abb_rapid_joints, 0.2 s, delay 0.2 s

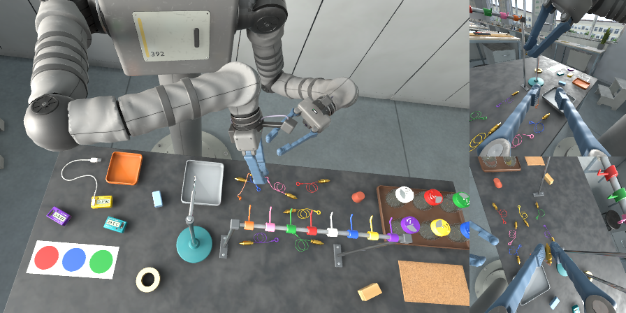R joints 100 0 -87 105 -143 100 5, 460 183 273, 47 25 -85, 85 -37 36, 12. L joints -9 14 43 135 -121 120 -89, 351 258 217, 47 -84 -25, -88 -48 -3, 34. Camera 700 18 949, -40 14 -91, 14 99 10
T_ROB_R: MoveAbsJ [99.5,-0.3,-87.2,104.7,-142.6,100.4,4.9], vmax, fine, tool0;
T_ROB_R: g_MoveTo 12.3;
T_ROB_L: MoveAbsJ [-9.3,13.5,42.9,134.8,-121.1,120.4,-88.7], vmax, fine, tool0;
T_ROB_L: g_MoveTo 33.8;

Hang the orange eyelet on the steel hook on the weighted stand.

T_ROB_R: MoveAbsJ [114.9,-3.9,-84.4,96.8,-134.1,107.7,-9.8], vmax, fine, tool0;
T_ROB_R: g_MoveTo 8.0;
T_ROB_L: MoveAbsJ [-10.3,7.6,30.3,129.0,-134.9,109.8,-90.3], vmax, fine, tool0;
